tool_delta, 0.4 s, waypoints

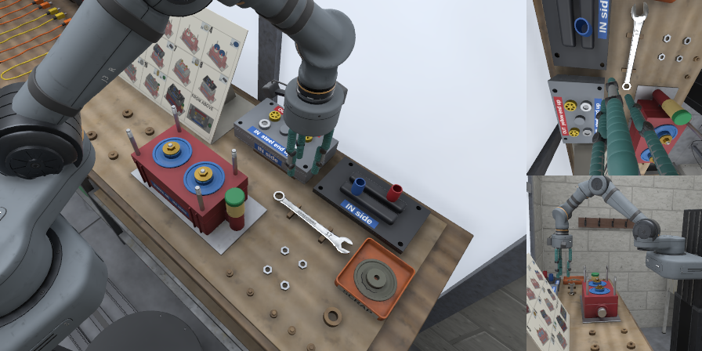R 97 583 456, 1 100 0, 12 0 -99, 44. Base. Camera 1560, 2 81 59, 100 -2 0

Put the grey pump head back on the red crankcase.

R493410479500500421500 B500500500
